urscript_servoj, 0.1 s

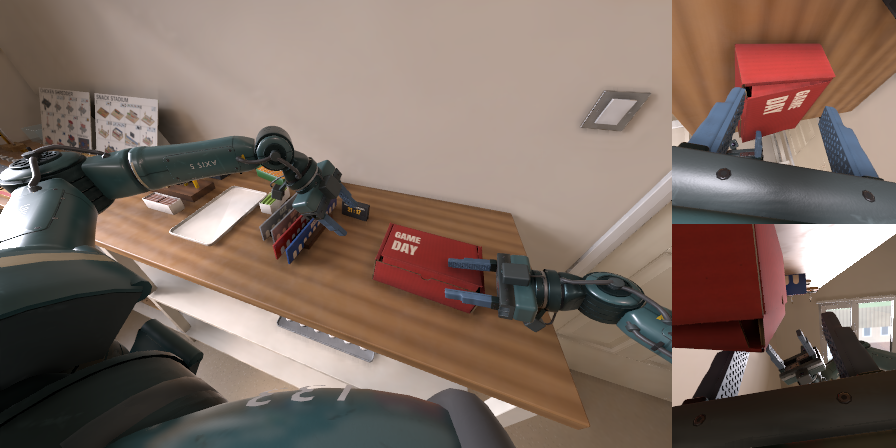R joints 61 48 -77 96 -39 45 -89, 460 -49 100, -2 95 -32, -99 -6 -13, 64. L joints 87 69 -83 118 -85 56 -43, 467 196 166, 36 -50 -79, 92 8 37, 66. Torso joints 398. Base. Head 27 40. Camera 105 38 475, 68 35 -64, 45 -89 0
servoj([1.0704, 0.8454, -1.3506, 1.6726, -0.6819, 0.7793, -1.5492]) # right
rq_move(106) # right
servoj([1.5189, 1.2059, -1.4548, 2.0574, -1.4892, 0.9778, -0.7589]) # left
rq_move(102) # left
set_torso([0.398])
set_base([0.000, 0.000, 0.0000])
set_head([0.4683, 0.6988])

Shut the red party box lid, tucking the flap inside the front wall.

servoj([1.0822, 0.8301, -1.3759, 1.6445, -0.6773, 0.8058, -1.4905]) # right
servoj([1.5371, 1.2975, -1.4320, 2.0330, -1.4856, 1.0717, -0.7878]) # left
set_base([0.000, 0.000, -0.0001])
